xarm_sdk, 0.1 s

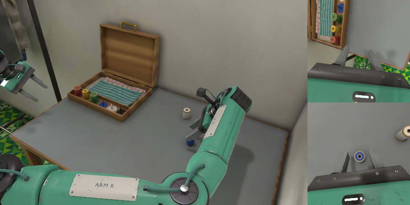R 516 -600 65, 0 58 -81, 100 0 0, 53. L 455 -4 142, 40 -33 -86, -86 18 -47, 51. Base. Camera -118 -672 676, 75 26 -61, 33 -95 0
right.set_servo_cartesian([515.9, -600.1, 65.1, 180.0, -35.7, 90.0])
right.set_gripper_position(407)
left.set_servo_cartesian([455.4, -3.5, 141.8, -151.2, -12.5, -108.7])
left.set_gripper_position(392)
base.move(0.0, 0.0, 0.0)

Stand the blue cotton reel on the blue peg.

right.set_servo_cartesian([515.4, -600.5, 50.1, 180.3, -35.9, 89.8])
left.set_servo_cartesian([455.5, -3.6, 142.1, -151.2, -12.4, -108.7])
